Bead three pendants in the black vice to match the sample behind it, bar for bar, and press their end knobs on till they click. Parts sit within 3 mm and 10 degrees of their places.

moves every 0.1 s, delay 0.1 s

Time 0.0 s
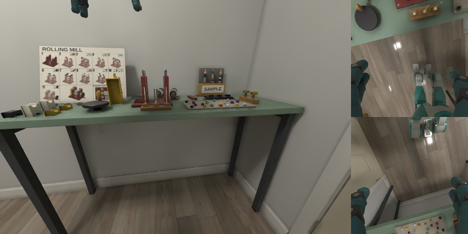C521 R546471280500600500401500516126t500425646i512574647m488574647e615427252 L458466339500600500599500483126t500575645i512426647m488426647e402425293 E508520

hold
B504500502
B513502508
B525504515
B537506523
B548508529
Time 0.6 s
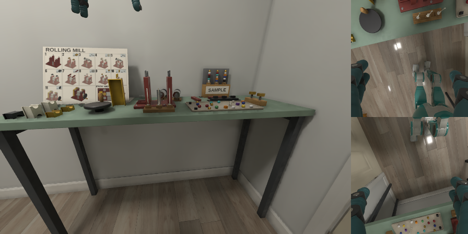C520 R546465292500600501401500513126t500425646i512574647m488574647e616421262 L455460347500600501599500487126t500575645i512426647m488426647e402419298 E508520

B555509533
B560510536
B562511538
B561511538
B558510536
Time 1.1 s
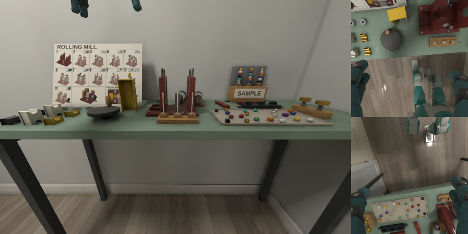C520 R546466290500600500401500511126t500425646i512574647m488574647e616421265 L455461344500600501599500489126t500575645i512426647m488426647e401420295 E508520

B553509532
B545508527
B536506522
B524504515
B511502507
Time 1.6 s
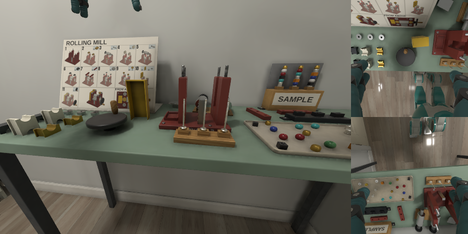C520 R547469285500600500401501513126t500425646i512574647m488574647e616424259 L456464341500600500599500487126t500575645i512426647m488426647e402423292 E508520

hold
hold
hold
hold
hold
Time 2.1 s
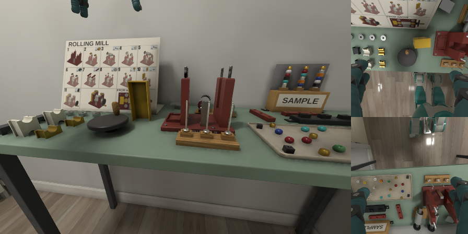C520 R548469283500600500401500514126t500425646i512574647m488574647e617425256 L458464339500600500599500486126t500575645i512426647m488426647e403423291 E508520

hold
hold
E496499
E477495
E446488
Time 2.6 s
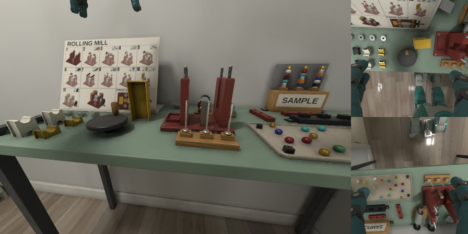C520 R548469282500600500401500513126t500425646i512574647m488574647e617425256 L457464338500600500599500486126t500575645i512426647m488426647e403423291 E507520

E413480
E389474
E380473
E390475
E415481
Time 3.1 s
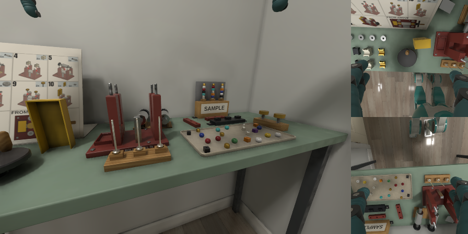C514 R521469296500600500404500471126t500425646i512574647m488574647e595425301 L415464309500600501596500529126t500575645i512426647m488426647e386424243 E476513

hold
hold
hold
hold
hold
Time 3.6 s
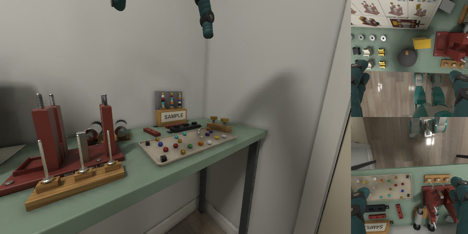C510 R499470298500600500417500445126t500425646i512574647m488574647e568426324 L394465281500600501584500555126t500575645i512426647m488426647e385425209 E466510

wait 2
R498498500500506500500t500506500i500494500m500494500
R496496501500512500500t500512500i500488500m500488500
R493495501500516501500t500511500i500489500m500489500
R491496501500518501500t500510499i500490499m500490499
R489498502500519501500t500507500i500489500m500489500
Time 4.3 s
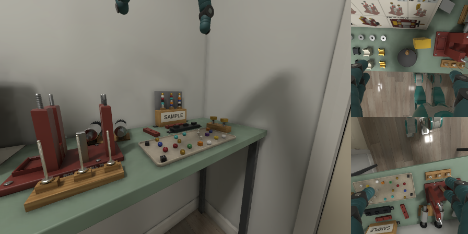C510 R497469299499600500408500461109t500436646i512562647m488562647e566425324 L394465281500600501583500555126t500575645i512426647m488426647e385425209 E466510

R489498502500519501500t500506500i500489500m500489500
R490498502500519501500t500505500i500488500m500488500
R490499502500520501500t500506500i500489500m500489500e494493497
R490499502500520500500t500507500i500489500m500489500e492494498
R489499501500519500500t500508500i500488500m500488500e489500502
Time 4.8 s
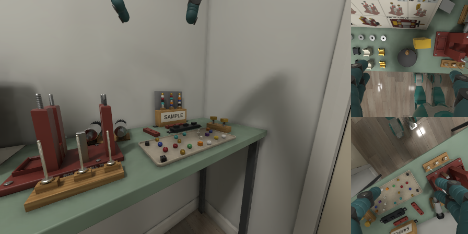C510 R491468300498600501400498501080t500447646i512544647m488544647e562422323 L394465281500600501583500555126t500575645i512426647m488426647e385425209 E466510

R489500502500519501500t500509500i500488500m500488500e490502503
R490500502500519501500t500509500i500488500m500488500
R490499501500519501500t500509500i500488500m500488500
R489499501500519501500t500509500i500488500m500488500
R489500502500519501500t500511500i500487500m500487500
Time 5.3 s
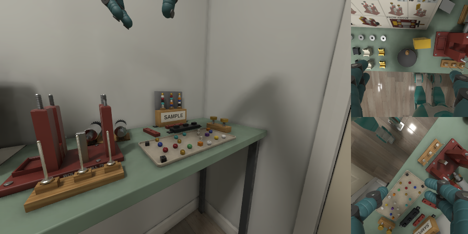C510 R485467300497600502407497537050t500460646i512527647m488527647e557421324 L394465281500600501583500555126t500575645i512426647m488426647e385425209 E466510

R490500502500519501500t500512500i500493500m500493500
R490500502500519501500t500512500i500494500m500494500e490502502
R489500502500519501500t500513500i500496500m500496500
R489501502500519501500t500507500i500498500m500498500
R490501501500519501500t500510497i500491497m500491497
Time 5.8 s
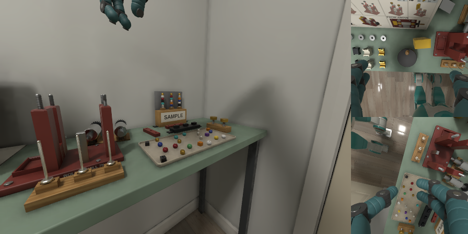C510 R479468302497600503424496565025t500476646i512518647m488518647e552421324 L394465281500600501583500555126t500575645i512426647m488426647e385425209 E466510

R490501501500519501500t500504500i500499500m500499500
R490501502500520500500t500510497i500493498m500493498
R490501502500519500500t500519492i500487495m500487495e489500500
R489501502500519501500t500500501i500503501m500503501e490502501
R489502501500519501500t500494503
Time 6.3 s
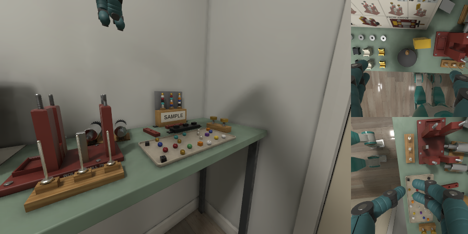C510 R474468303497600504452495588000t500492641i512507644m488507644e546420323 L394465281500600501583500555126t500575645i512426647m488426647e385425209 E466510

R490503501500520501500
R491504501500519501500
R492508501500518501500
R495522501500511501500
R499537500
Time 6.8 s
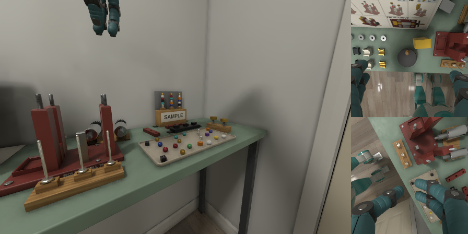C510 R469471303496600505486494599017t500483646i512516647m488516647e542420323 L394465281500600501583500555126t500575645i512426647m488426647e385425209 E466510

R501545500500500500500
R500547500e496513508
R500544500500500500500
R500540500
R500534500
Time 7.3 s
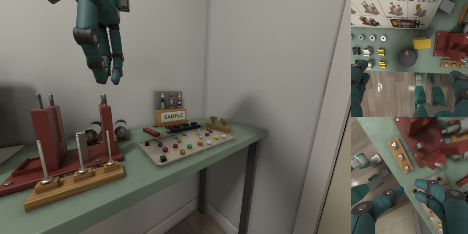C510 R469495303497600505487495599017t500483646i512516647m488516647e540428328 L394465281500600501583500555126t500575645i512426647m488426647e385425209 E466510

R500527500
R500521500
R500516500
R500509500
hold
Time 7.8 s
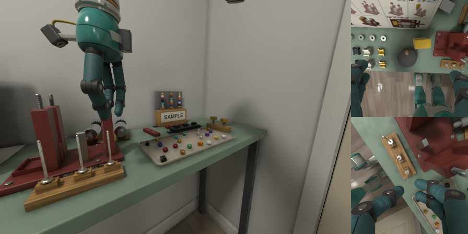C510 R469508303497600505486495599017t500483646i512516647m488516647e538433330 L394465281500600501583500555126t500575645i512426647m488426647e385425209 E466510

hold
hold
R501507499
R501517498e496504501
R501530499e493509503
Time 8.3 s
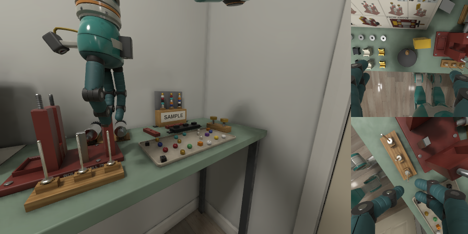C510 R469512303497600505486495599017t500483646i512516647m488516647e537434330 L394465281500600501583500555126t500575645i512426647m488426647e385425209 E466510

R500539500500501500500
R500544500
R500542500
R500524500
R500508500
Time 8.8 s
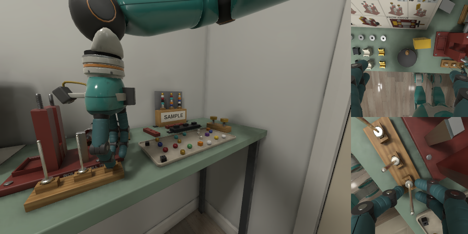C510 R469531303497600505487495599017t500483646i512516647m488516647e532444333 L394465281500600501583500555126t500575645i512426647m488426647e385425209 E466510

hold
hold
Rt500504500i500495500m500495500
Rt500505500i500494500m500494500
Rt500505500
Rt500505500i500494500m500494500
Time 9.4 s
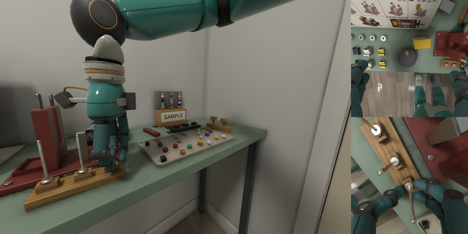C510 R469532303497600505487495599010t500486646i512513647m488512647e532444333 L394465281500600501583500555126t500575645i512426647m488426647e385425209 E466510

Rt500501500i500499500m500494500
Ri500499499m500494500
Rt500503499i500495498m500499499
Rt500506497i500493497m500498498
Ri500493498
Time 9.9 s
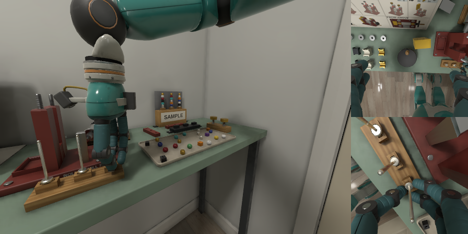C510 R469531303497600505487495599005t500487646i512512647m488506647e532444333 L394465281500600501583500555126t500575645i512426647m488426647e385425209 E466510

Rt500506498
Rt500504499
Rt500503499i500494498m500501500
hold
hold
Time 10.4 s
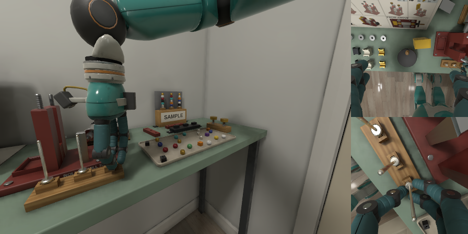C510 R469531303497600505487495599004t500488645i512512648m488506645e532444333 L394465281500600501583500555126t500575645i512426647m488426647e385425209 E466510

R500498500
R499495500501499500500
R499489499
R500486499
R500490500
hold
